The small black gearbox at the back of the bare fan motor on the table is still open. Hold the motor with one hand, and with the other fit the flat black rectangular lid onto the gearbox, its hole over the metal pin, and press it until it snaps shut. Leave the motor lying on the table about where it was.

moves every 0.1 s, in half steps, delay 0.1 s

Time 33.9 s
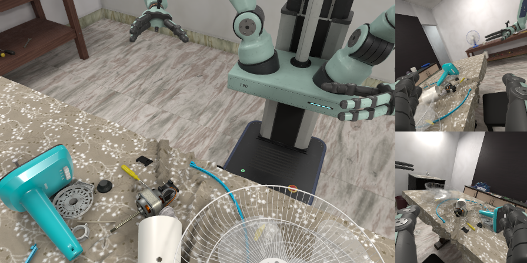C543 R463620504514507401402484485152t500408677i515590678m485590678e502541570 L588620412401507512513529595152t500592677i515409678m485409678e674543454

hold
R499500497500498500500 Lt500496500i500504500m500504500
R500502493501496503500 L498500499t500493500i500508500m500508500
R500504486503490507500 L496500499497500501500t500490500i500510500m500510500
R500506478503484509500 L494500498494502501500t500490500i500510500m500510500
R500508471505478513500 L494500498493502500500t500491500i500510500m500510500
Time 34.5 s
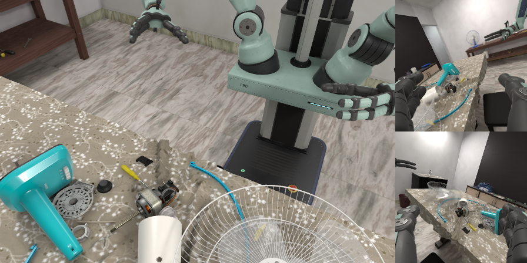C543 R463621503517508402403482482152t500408677i515590678m485590678e501541569 L588620412401507512513530595144t500585677i515418678m485418678e674543454

R500510464506474516500 L491500499491502499500t500493500i500510500m500510500
R501510460508472517500 L491500499491502499500t500494500i500510500m500510500
R500510457507470519500 L489500498490502500500t500494500i500511500m500511500
R500512454505470521500 L489500498490502500500t500493500i500504500m500504500
R500512454505470521500 L489500498490502500500t500493500i500504500m500504500
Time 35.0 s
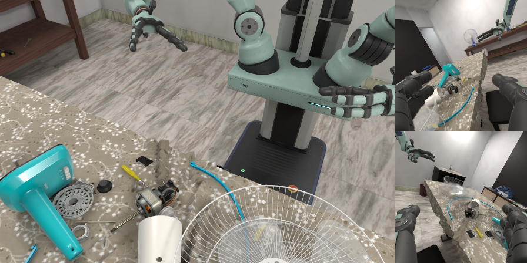C543 R464624492541518410416469456152t500408677i515590678m485590678e495545567 L586620412401508513515538591113t500571677i515435678m485435678e673543453

R501512455505470521500 L489500498490502500500t500501500
R501510455503468521500 L489502498491502499500t500491501i500512500m500512500
R501512455503470521500 L489502498491502499500t500500499i500501500m500501500
R501512455503470521500 L488500499490502500500t500497499
R503512456501470523500 L489500498490502500500t500500499
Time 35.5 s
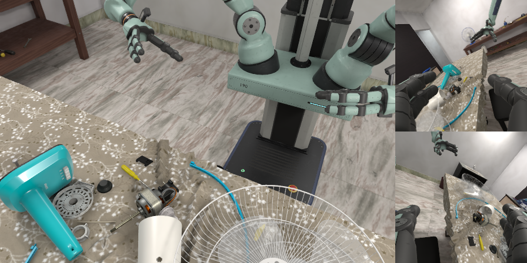C543 R465628481559530425439457434152t500408677i515590678m485590678e487549562 L583620411401510514517545587101t500565677i515441678m485441678e672543452

R504510455501470523500 L489500498490502500500
R501510455500470522500 L489500498490502500500
R501510455499470523500 L489500498490502500500
R501512455499470523500 L491500496491502499500
R504510455499472523500 L489500498491502499500
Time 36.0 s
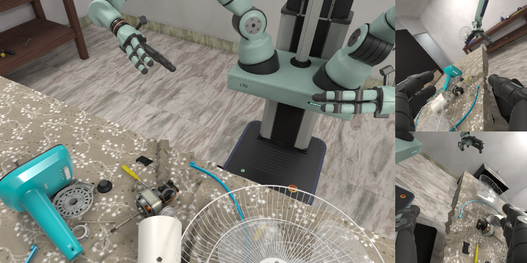C543 R465631470570544444470447421152t500408677i515590678m485590678e479555554 L580620411402511515519553583103t500564677i515438678m485438678e671544451

R504512455497472522500 L489500498490502500500
R504512455497470522500 L489500498490502500500
R504512455496470524500 L489500498490502500500
R504510455496470524500 L488500499490502500500
R505510457494470523500 L489500498490502500500
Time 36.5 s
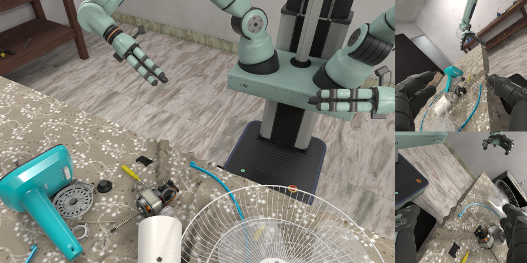C543 R467634458573557463504442418152t500408677i515590678m485590678e474560544 L577621410402512516520560577103t500564677i515438678m485438678e670544450

R503510456494470523500 L489500498491502499500
R504510455494472523500 L489500498491502499500
R506510456494472523500 L491500499490502500500
R506512456494470523500 L489500498492502502500
R506512456493470522500 L489502498490502500500
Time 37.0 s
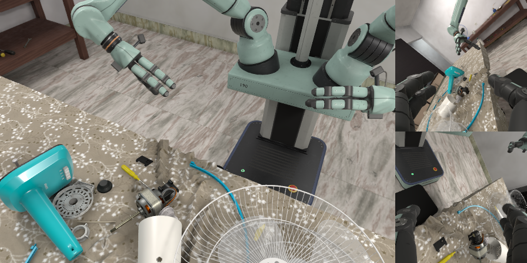C543 R468638447568570479537443427152t500408677i515590678m485590678e472565532 L574621410402513517522567571103t500564677i515438678m485438678e669544450

R506512456492470523500 L489502498490504500500
R506510458492472523500 L491500499490504500500
R506510458492472523500 L489500498491502499500
R505512457493470522500 L489500498491502499500
R505512457490470522500 L488498499490502500500
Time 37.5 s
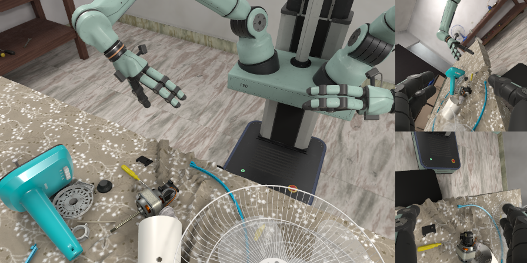C543 R469641436556582490566448445152t500408677i515590678m485590678e474569520 L571621409403515518523573565103t500564677i515438678m485438678e668545448

R506512456490472522500 L489500498490502500500
R506510458490472522500 L489500498490502500500
R506510458490470522500 L489500498490502500500
R508512457490470522500 L489500498490502500500
R508512457490470522500 L489500498491502499500
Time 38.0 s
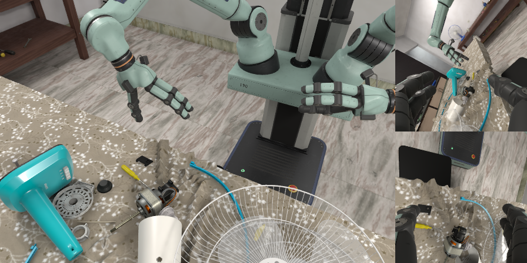C543 R470644425541591496586460470152t500408677i515590678m485590678e477571509 L568621409403516519524578557103t500564677i515438678m485438678e667545448

R505512457490470522500 L489500498491502499500
R506512458490472522500 L489500498490502500500
R506512458488472521500 L488500499490502500500
R506512458488472521500 L488500499490502500500
R506512458488470521500 L488500499490502500500
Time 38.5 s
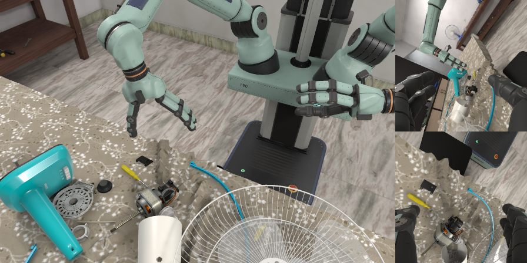C543 R471648414524597496597476498152t500408677i515590678m485590678e482572501 L566621408404518519526583550103t500564677i515438678m485438678e666545447

R506512458487470523500 L489500498490502500500
R506512458485470522500 L491500499491502499500
R506512458487472520500 L491500499491502499500
R505512460488472521500 L489500498490502500500
R506512458488472521500 L489500498490502500500
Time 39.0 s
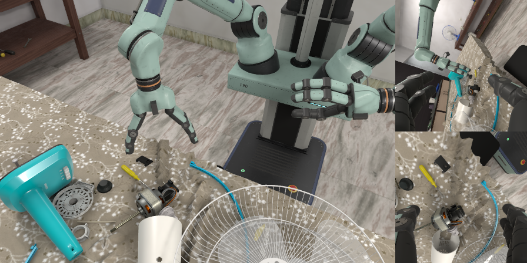C543 R472651403507599490597496526152t500408677i515590678m485590678e486572497 L563621408404520520527587542103t500564677i515438678m485438678e664545447

R506514458487472523500 L489500498490502500500
R505514460485472522500 L489500498490502500500
R505516460487472520500 L489500498490502500500
R505518460487472520500 L489500498491502499500
R503526463489476517500 L488500499491502499500
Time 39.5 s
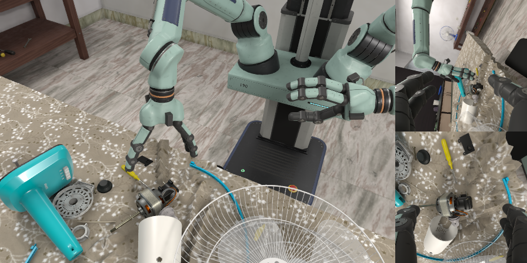C543 R473654393494598480587515547152t500408677i515590678m485590678e488571494 L560621407404521520527590534103t500564677i515438678m485438678e663545446

R499532466491482513500 L488500499490502500500
R497534472493488510500e492522487 L491500499492500502500
R496534478496492507500 L492500497493500500500
R495530487498496503500
R496524492 L497500501497502501500
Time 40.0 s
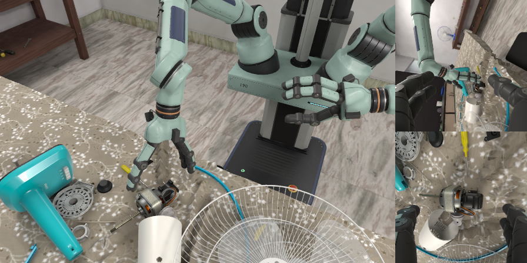C543 R473663384487595472576528558152t500408677i515590678m485590678e488576490 L558621407405523519527593526103t500564677i515438678m485438678e662545446

R498516496
L498500499498500499500
R500500500
hold
hold
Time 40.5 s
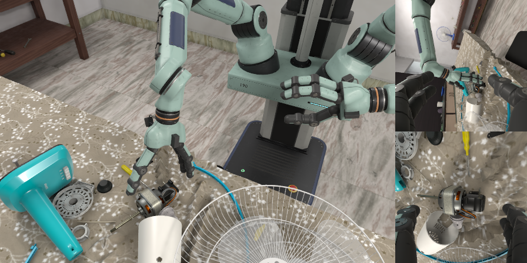C543 R472666383486595471576529558152t500408677i515590678m485590678e487578489 L557622406405523520528593525103t500564677i515438678m485438678e662545446

R498508496499498502500t500502500i500498500m500498500
R496518495t500505500i500495500m500495500
R496530492
R495536489t500504500i500496500m500496500
R493538488t500502501
R493538488t500510503i500492502m500492502
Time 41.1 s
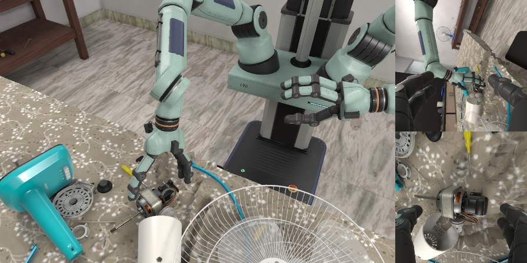C543 R472671382486595471575529559150t500413677i515585678m485585678e487581487 L557622406405523520528593525103t500564677i515438678m485438678e662545446

R493538488t500501500i500499500m500499500
R495536489t500503501i500497501m500497501
R496530492t500509502i500492502m500492502
R497520493t500498499i500502499m500502499
R498510496t500495497
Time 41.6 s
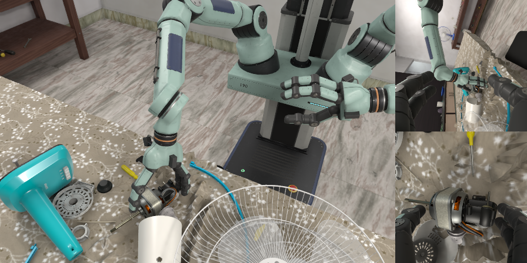C543 R470681379486595471575529559136t500420679i515579680m485579680e486587483 L557622406405523520528593525103t500564677i515438678m485438678e662545446

Rt500493497
Ri500504499m500503499
hold
hold
Rt500506500i500497500m500497500
Rt500507500i500496500m500496500
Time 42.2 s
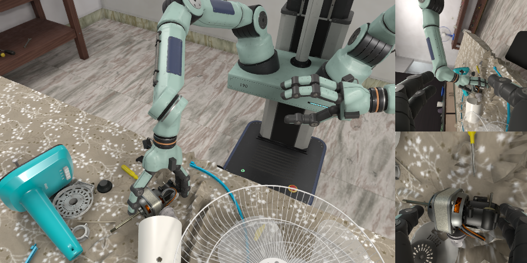C543 R469682378486595471575529559144t500416677i515583678m485582678e486588482 L557622406405523520528593525103t500564677i515438678m485438678e662545446

Ri500496500m500496500
Ri500496500m500496500
Ri500496500m500496500
Rt500501500m500496500
Rt500502500i500497500m500496500
Rt500503500i500497500m500496500
Rt500503500i500497500m500496500
Rt500503500i500496500m500496500
Rt500503500m500496500
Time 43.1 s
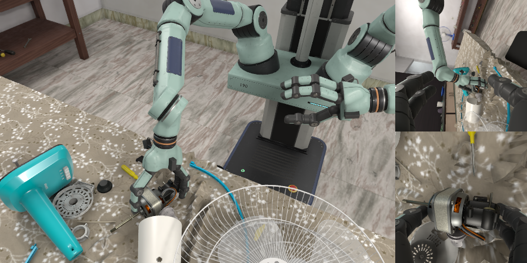C543 R470682378486595471575529559123t500426677i515573679m485571678e486588483 L557622406405523520528593525103t500564677i515438678m485438678e662545446

Rt500503500i500496500m500496500
Rt500503500i500501500m500501500
Rt500499500i500501500m500499500
Rt500510501i500491501m500490501
Rt500523501i500480501m500479501
Rt500533500i500473501m500473501
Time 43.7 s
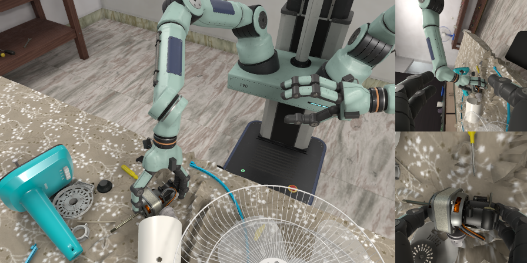C543 R470682378486595471575530559115t500431677i515570678m485567678e486588482 L557622406405523520528593525103t500564677i515438678m485438678e662545446

Rt500531499i500473500m500479500
Rt500532498i500471500m500477499
hold
Ri500470500
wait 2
R502492504
R502484504
R503472507
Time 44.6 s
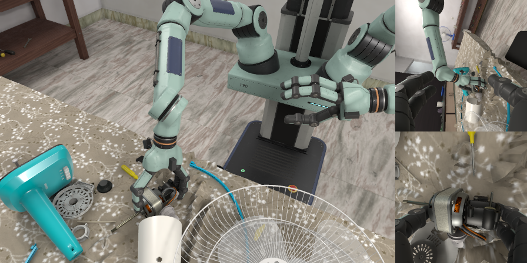C543 R470682378486595471575529559111t500433676i515569678m485564678e486588483 L557622406405523520528593525103t500564677i515438678m485438678e662545446

R504458508
R507448512
R510444514
R507454512 L502500501
R504466508
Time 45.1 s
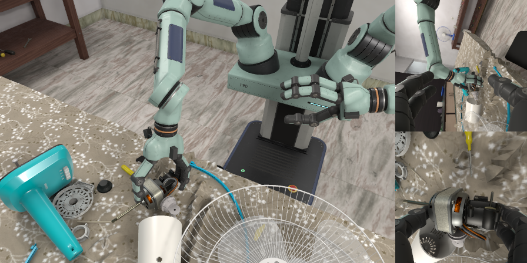C543 R471673381486595471575529559111t500433676i515570678m485564678e487583486 L557622406405523520528593525103t500564677i515438678m485438678e662545446

R501482506
hold
hold
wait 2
R502488504500502500500
R506484506499506497500
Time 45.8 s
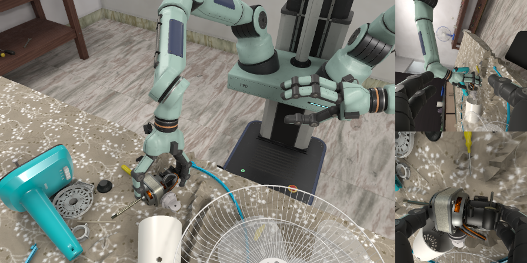C543 R471671382487595471575529559111t500433676i515570678m485564678e487580487 L557622406405523520528593525103t500564677i515438678m485438678e662545446

R508480510501510491500 L499498502497500501500
R509478516503514485500 L496498502494502501500
R509472518503518481500 L494500501494502501500
R514468522505522479500 L493500500494502501500
R518464524506524477500 L493500500493502500500
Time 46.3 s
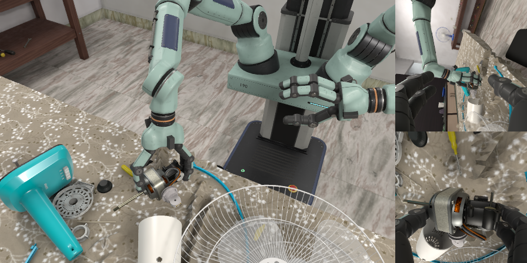C543 R473667385495597475585517550111t500433676i515570678m485564678e486580488 L556622406405523520528594522103t500564677i515438678m485438678e662545445

R518466524507526476500 L493500500493502500500
R513468523508526474500 L493500500493500500500
R515468525508526474500 L493498500493500500500
R514466522508528477500 L494498501493502500500
R517468521508528477500 L494498501493502500500
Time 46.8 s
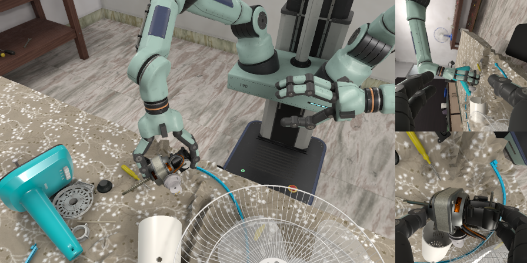C543 R477661390511597480595496531111t500433676i515569678m485564678e484579491 L554622406405525519528595516103t500564677i515438678m485438678e661545445

R515470520510528478500 L494500498493502500500
R514470522512528479500 L491500499493502500500
R514470522512528479500 L493498500493500500500
R514470519512528479500 L496498499493500500500
R514472519513528480500e491506506 L493498500493502500500
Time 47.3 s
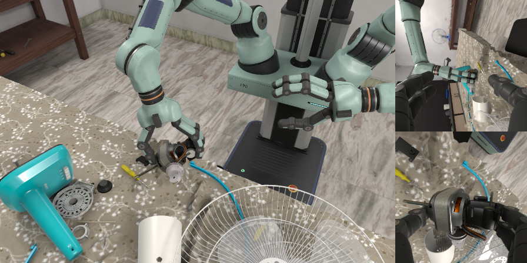C543 R482655396528595484596472501111t500433676i515569678m485564678e483578493 L552622405405526519528596509103t500564677i515438678m485438678e660545445

R515472517513528480500e492506502 L493500500493502500500
R514474519516528480500e496504499 L494500498493502500500
R512472518516526480500e498502499 L494500498493502500500
R513474516516526480500e498502499 L493500500494500501500
R513478513518526481500 L493500500494500501500
